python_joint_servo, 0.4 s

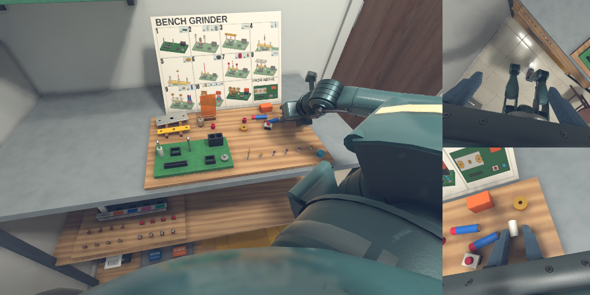R joints 102 112 -118 119 -134 52 -125, 355 -566 29, 53 -33 -78, -54 -84 0, 23. L joints 147 40 -114 101 133 -98 55, 376 179 340, 0 0 -100, 0 -100 0, 110. Torso joints 333. Base. Head -40 46. Camera 91 -52 442, 53 -45 -72, -65 -76 0
right.servo_j([1.785, 1.960, -2.051, 2.073, -2.330, 0.902, -2.178])
right.gripper.move(0.023)
left.servo_j([2.559, 0.692, -1.987, 1.759, 2.330, -1.710, 0.960])
left.gripper.move(0.110)
torso.move(0.333)
base.move(0.000, 0.000, 0.000)
head.move(-0.702, 0.800)

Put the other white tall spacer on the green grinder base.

right.gripper.move(0.000)
base.move(0.000, 0.000, 0.001)
